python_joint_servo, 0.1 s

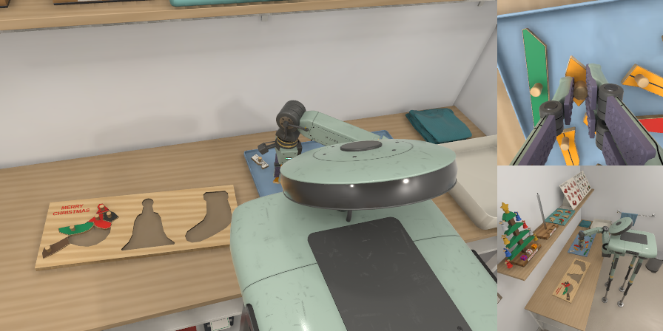R joints 80 106 -73 125 -67 94 -34, 581 -86 79, 0 -1 -100, 99 -13 0, 11. Torso joints 505. Base. Camera -183 288 976, 66 -22 -72, -26 -96 6
arm.servo_j([1.393, 1.857, -1.268, 2.184, -1.171, 1.647, -0.590])
arm.gripper.move(0.011)
torso.move(0.505)
base.move(0.000, 0.000, 0.000)

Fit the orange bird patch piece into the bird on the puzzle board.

arm.servo_j([1.255, 1.883, -1.259, 2.224, -1.135, 1.617, -0.505])
arm.gripper.move(0.007)
